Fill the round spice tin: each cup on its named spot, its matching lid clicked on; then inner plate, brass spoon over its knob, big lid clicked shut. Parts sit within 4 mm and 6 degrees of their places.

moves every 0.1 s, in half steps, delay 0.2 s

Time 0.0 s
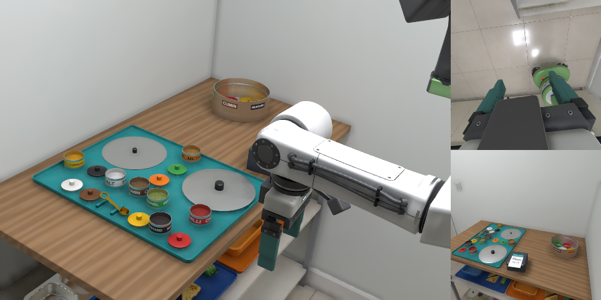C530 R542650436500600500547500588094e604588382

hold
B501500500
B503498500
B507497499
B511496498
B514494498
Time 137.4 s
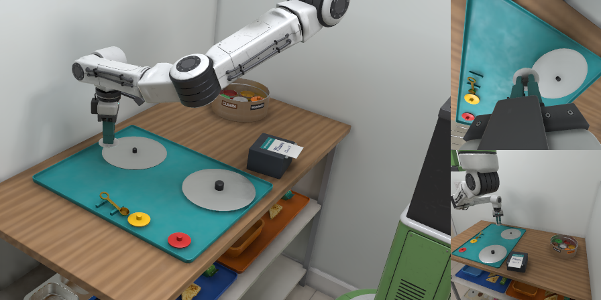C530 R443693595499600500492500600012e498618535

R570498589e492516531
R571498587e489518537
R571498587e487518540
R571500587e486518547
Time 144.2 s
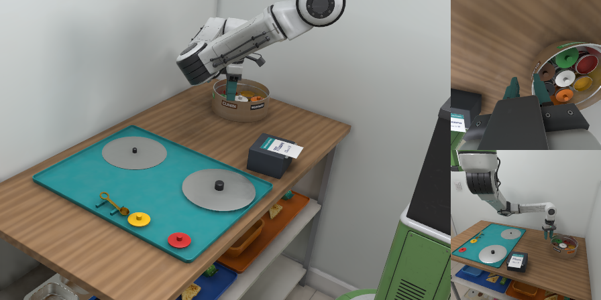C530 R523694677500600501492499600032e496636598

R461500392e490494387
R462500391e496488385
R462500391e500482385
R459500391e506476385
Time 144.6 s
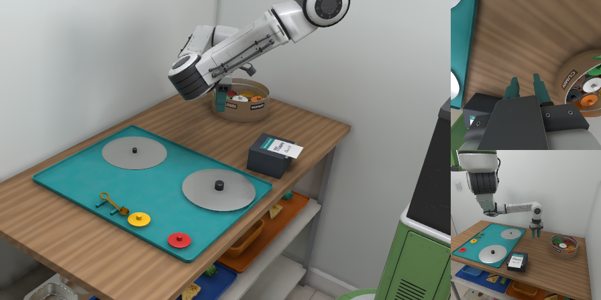C530 R514694654500600500492499600032e494635574

R459502391e513472386
R459500391e521468388
R461500392e526464390
R461500392e531460395
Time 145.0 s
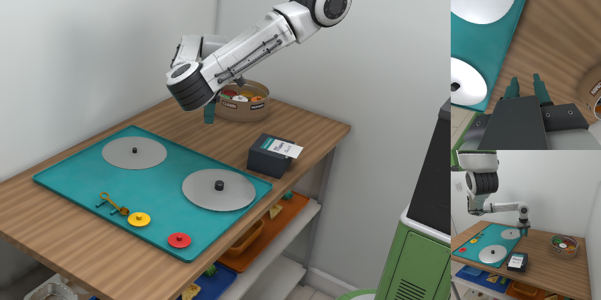C530 R506694632500600500492500600032e497629549

R460500394e535456399
R462498395e541454406
R461500392e546454413
R461500392e550456420
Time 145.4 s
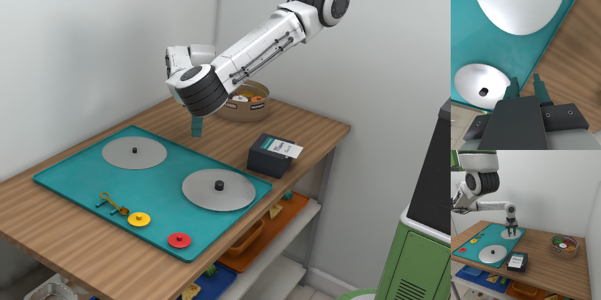C530 R497694609500600500492500600032e505620528

R460500394e551456427
R462498395e552456434
R461500392e552458443
R461500392e551462449
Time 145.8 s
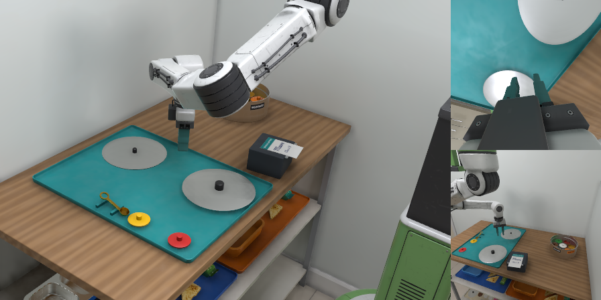C530 R489694587500600500492500600032e515611512

R460502394e548464456
R460504394
R460506394
R460510394
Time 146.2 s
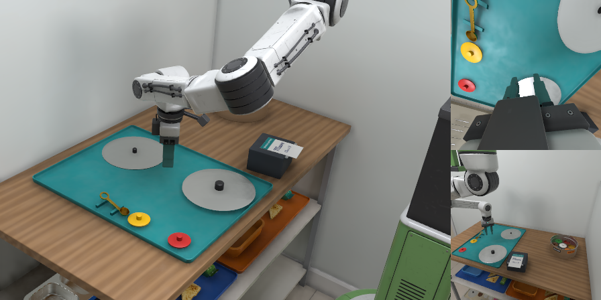C530 R481695564500600500492500600032e526603503

R462514395
R463524398e523498489
R465532406e513504495
R477536433e505516503
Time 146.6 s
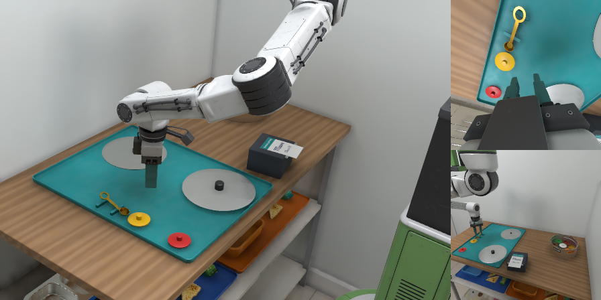C530 R473698542500600500492500600032e532602499

R488534465
R494522488
hold
R500500500
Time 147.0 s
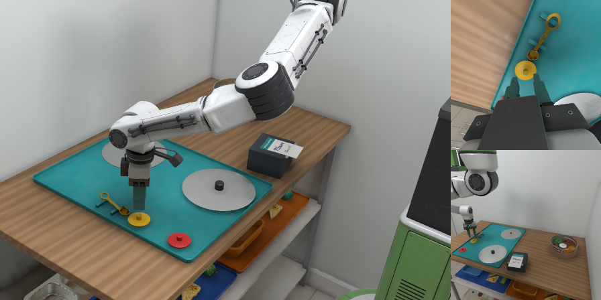C530 R469705533500600500492500600032e533605500

hold
hold
R501508503500510500500
R501522503500518500500
R501536503
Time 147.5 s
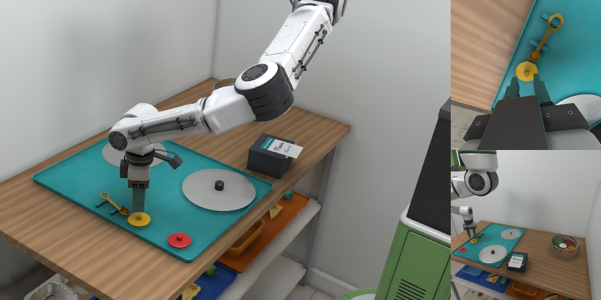C530 R469705533500600500494500600032e533606500

R500544500500504500500
R502538501
R500526500
hold
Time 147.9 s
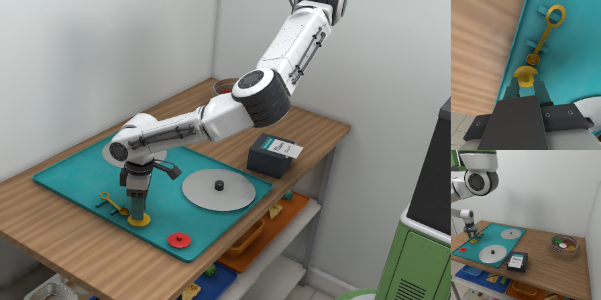C530 R469713533500600500500500600032e532611502

hold
hold
R500500500500500500475
hold
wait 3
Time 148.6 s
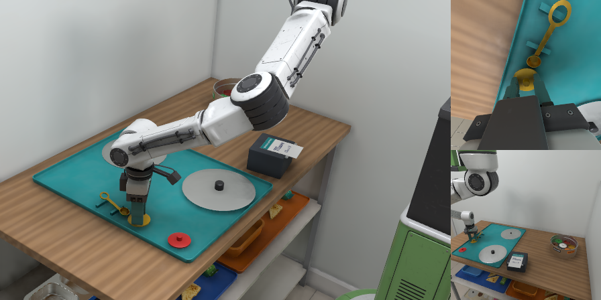C530 R469715533500600500500500600032e532612503

hold
hold
hold
hold
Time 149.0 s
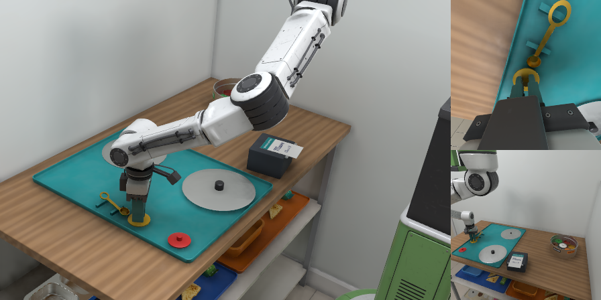C530 R469715533500600500500500600012e532612503

hold
R500482500
R501458503e502470487
R505428509e503450479
R509410522e507440477
R519416549e501452485
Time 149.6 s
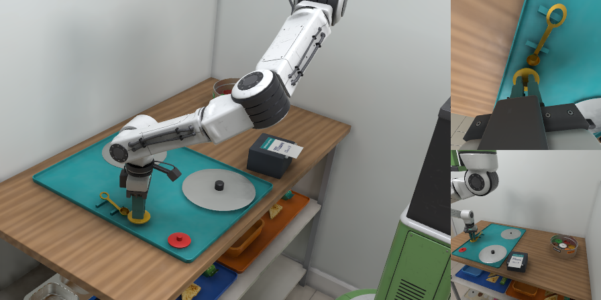C530 R469709533500600500500500600012e532606501

R529436574e492464494
R535464592e480484504
R537484602e472502513
R540496606e466516519
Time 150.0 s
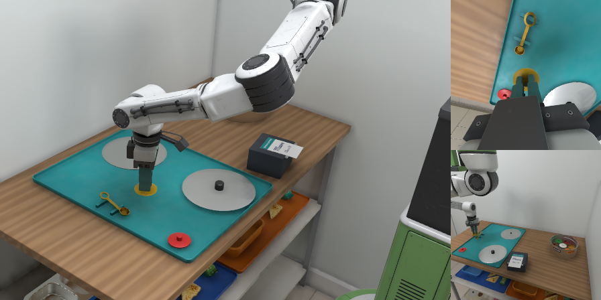C530 R474694545500600500500500600012e531598499

R540498606e460524527
R540500606e456528532
R540500606e450530538
R540500606e449536546
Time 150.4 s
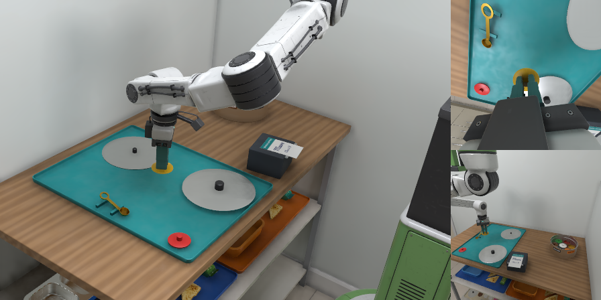C530 R482693567500600500500500600012e523603504

R540500606e447540554
R540500606e446540561
R540500606e446542567
R540498606e448546575
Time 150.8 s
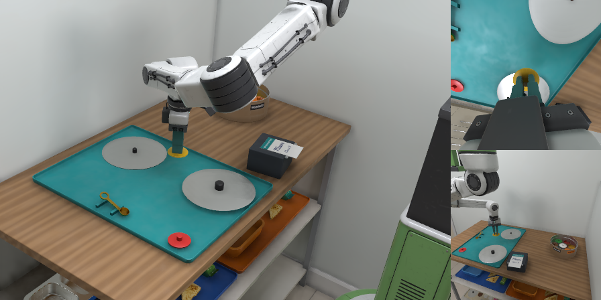C530 R490693589500600500500500600012e512611515

R540500606e451546583
R541500604e455544589
R541500604e458542595
R538498605e463542600
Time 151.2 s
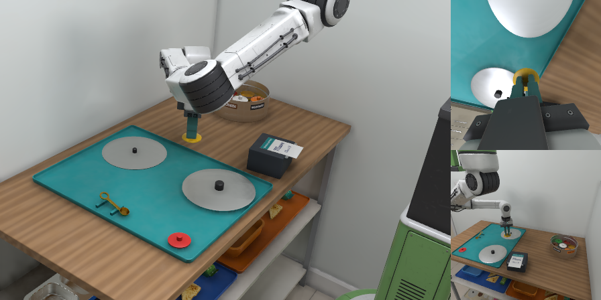C530 R499693611500600500500500600012e501620533

R540498606e469540605
R540500606e477536609
R540500606e482532611
R541500604502500501500e488526612
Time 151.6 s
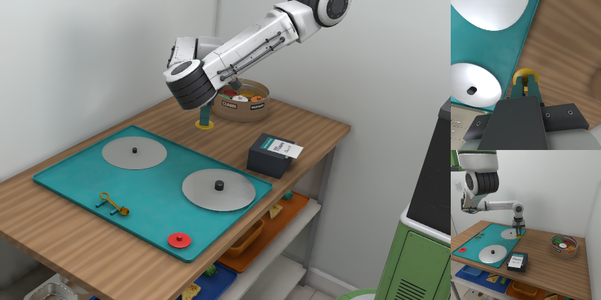C530 R507693634500600500500500600012e494628555

R541500604
R538498605
R540500606
R540500606e510504613
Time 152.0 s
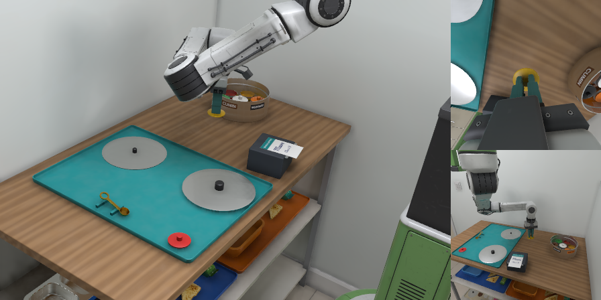C530 R515693656500600500500500600012e493634579

R541500604e512496613
R538498605e519494609
R538498605e526492608
R538498605e531486606
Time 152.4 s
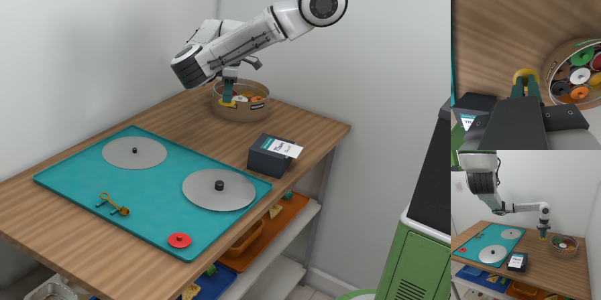C530 R524693678500600499500501600012e496634603

R538498605e536480604
R538498605e544478603
R537498607e550474599
R537498607e557470598
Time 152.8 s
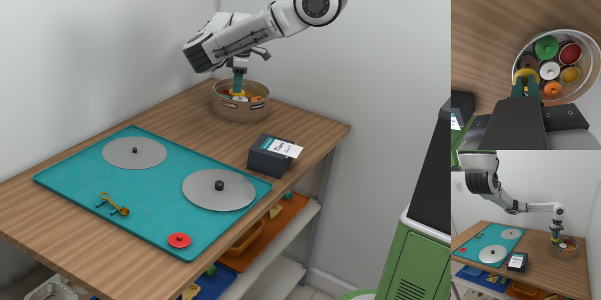C530 R532693700500600499500501600012e504630626

R536498601e560468591
R527498577e550474571
R517498553
R505498527
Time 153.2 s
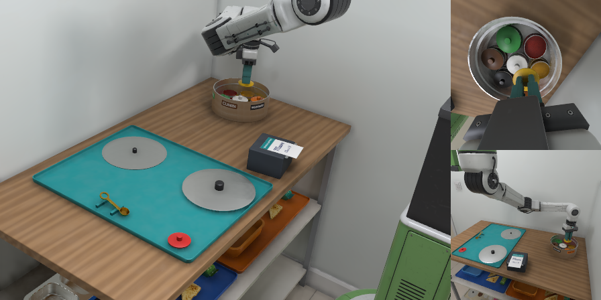C530 R541693721500600499500501600012e516624644

hold
R497498501
hold
hold
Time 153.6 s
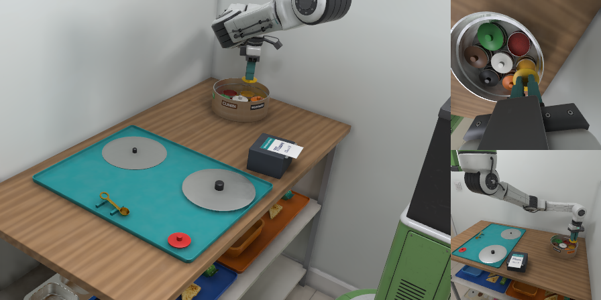C530 R542693726500600500500500600012e518623647

R500514500
R500530500
R500544500
R499548502
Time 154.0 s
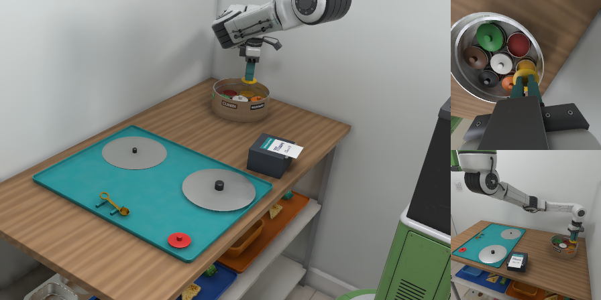C530 R542696726500600500500500600012e520624647

R500546500
R501538498
R500526500
R502520501
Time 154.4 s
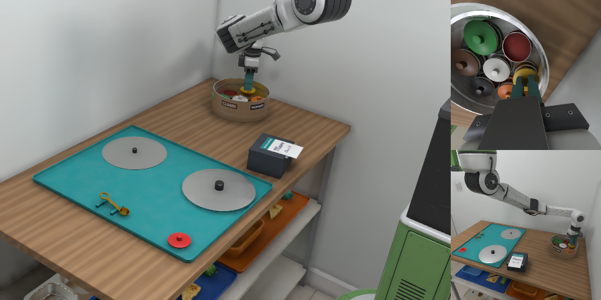C530 R542705726500600500500500600012e523627647

R500516500
R501518498
hold
hold
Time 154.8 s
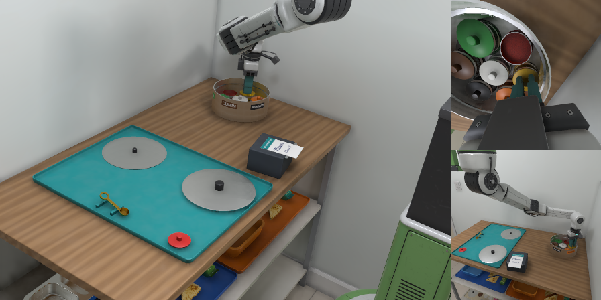C530 R542707726500600500500500600012e524628648

R498510499
R498502499500500500512
R498500499
hold
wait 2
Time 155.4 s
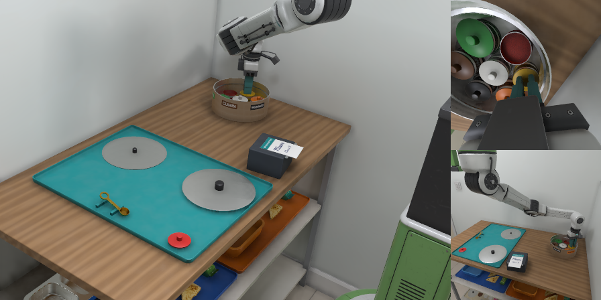C530 R542707726500600500500500600019e524628648

hold
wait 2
R500480496
R500462487e472490489
R492446461
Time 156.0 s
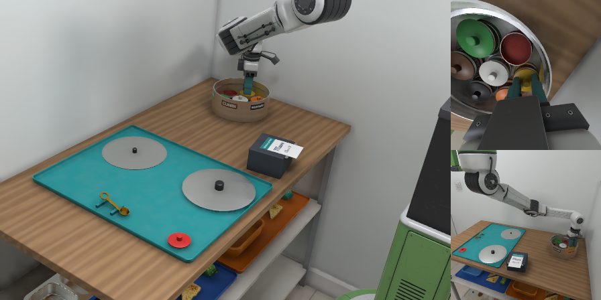C530 R542706726500600500500500600024e523628647

R485444430
R477456405
R476474393498500499508e436524407
R476490389e445524402
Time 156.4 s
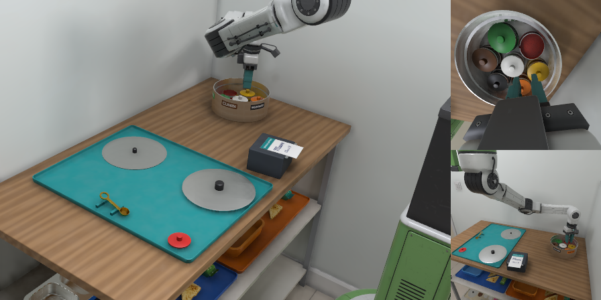C530 R539696713500600501500499600024e511629635

R476496389e455524400
R477500387e464524396
R475500386e469520394
R475500386e474516392
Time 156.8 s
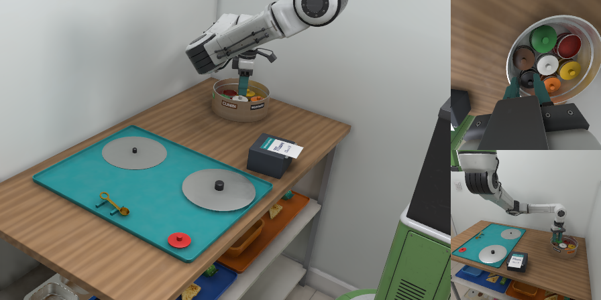C530 R534694690500600501500499600032e501634613

R477500387e480510390
R476500389e485504388
R474500388e488496387
R474500388e491490385
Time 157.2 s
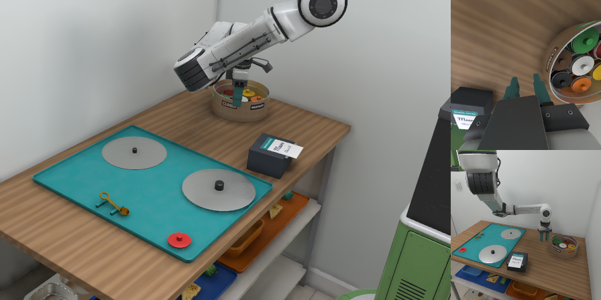C530 R529694666500600501500499600032e496637590

R475500386e495482382
R475500386e499474382
R474500388e504468380
R474500388e513460382
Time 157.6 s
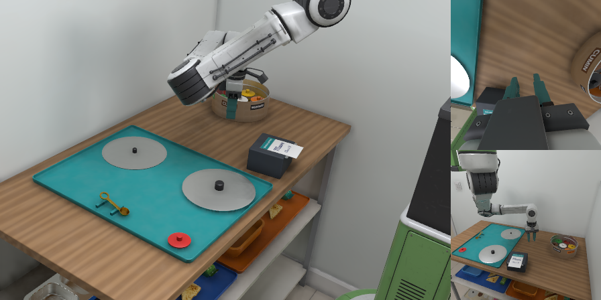C530 R524694643500600501500499600032e495633565

R474500388e520452381
R474500388e525446383
R476500389e533442385
R476500389e542436389
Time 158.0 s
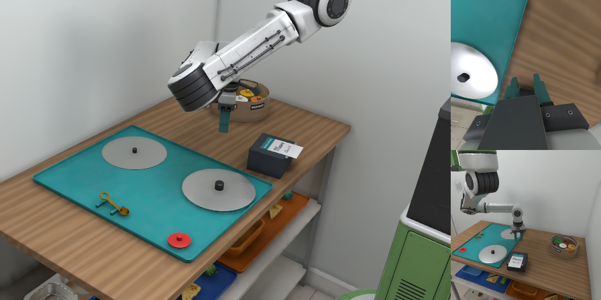C530 R518694619500600500500500600032e499624539

R476498389e550432395
R476500389e556428403
R476500389e560426411
R476500389e562424421
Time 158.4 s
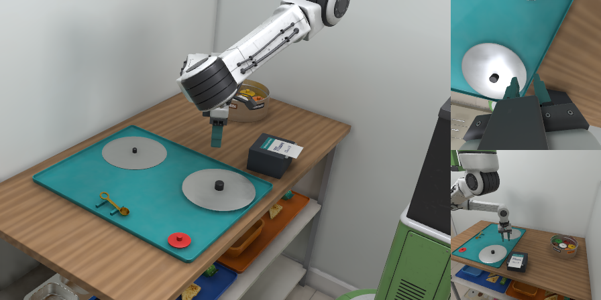C530 R513694596500600500500500600032e509610517

R476500389e564426431
R476498389e564426442
R476498389e564430451
R476500389e562436459
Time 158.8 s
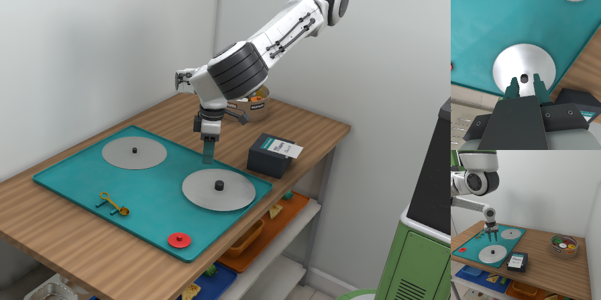C530 R508694572500600500500500600032e522594502

R473502389e571458463
R476504389e578474467
R476506389e583492471
R476510389e579508478
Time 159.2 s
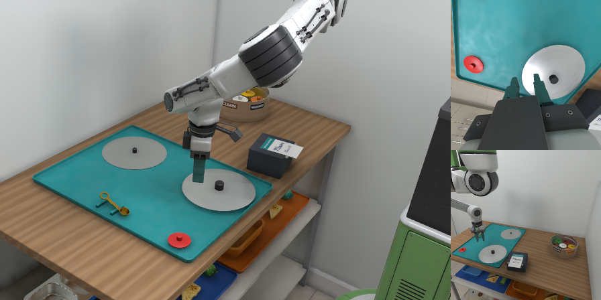C530 R503695549501600500500500600032e537584494

R477516391499500502500e571522486
R477524396e560530491
R478532403e539532497
R485536430e517532502
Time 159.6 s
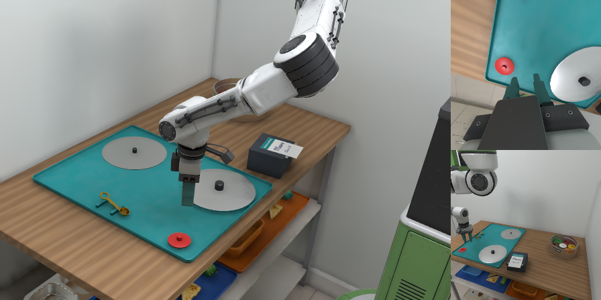C530 R498698526500600500500500600032e552588491

R491534463e512534503
R498522486e512530503
Re506512501
hold
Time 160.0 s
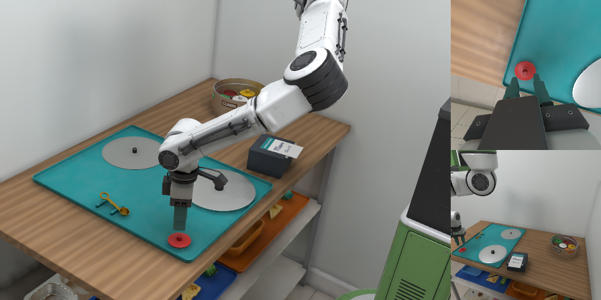C530 R496705516500600500500500600032e556595491

hold
hold
hold
R500510500
R502524501
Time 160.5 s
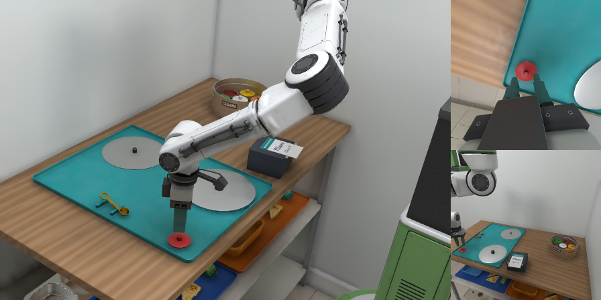C530 R496705516500600500500500600032e556594491

R501538503
R501546503e502542510
R500538500e508544511
R500522500e514536509
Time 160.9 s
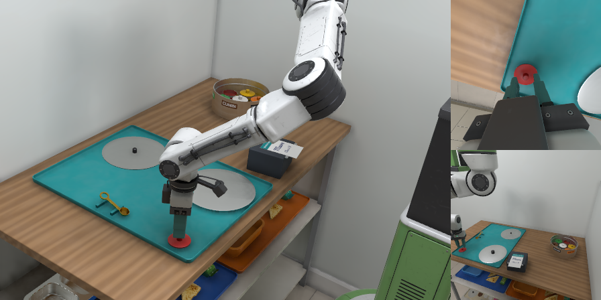C530 R496712516500600500500500600032e555600492

R500508500
hold
R501500498
R501500498500500500475
